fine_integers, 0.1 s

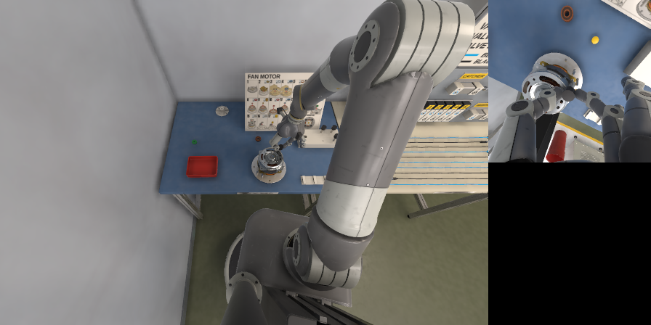R 508 103 137, -8 11 -99, 58 -80 -14, 21, tips 0 -25 176, 30 100 174, 0 19 177, -30 100 174. Base. Camera 3 170 873, 46 10 -88, 21 -98 0
50806,10332,13692,-28634,-9316,695,2069,0,-2492,17610,3034,10038,17408,0,1907,17712,-3034,9969,17389,0,0,0

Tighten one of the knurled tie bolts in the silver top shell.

50578,10326,13692,-29967,-2102,203,558,0,-2029,17474,3034,10026,17417,0,1429,17586,-3034,9949,17400,0,1,-1
